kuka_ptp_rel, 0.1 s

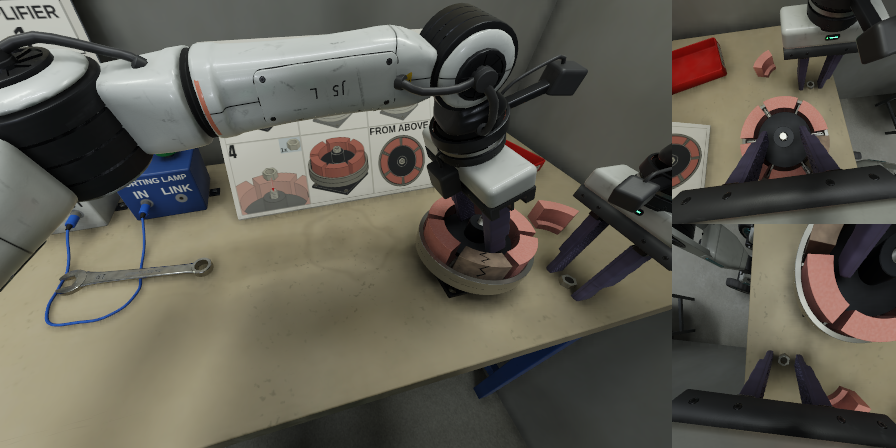R joints -45 100 49 118 -82 89 -63, 364 -383 863, 0 0 -100, 99 16 0, 40. L joints 100 -8 -86 77 -85 68 9, 417 -234 933, 10 -45 -89, -97 -22 0, 58. Torso joints 257. Base. Head -3 46. Camera 151 -5 1227, 70 -4 -72, -6 -100 0

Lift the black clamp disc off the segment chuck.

L: GRIP(17.6)
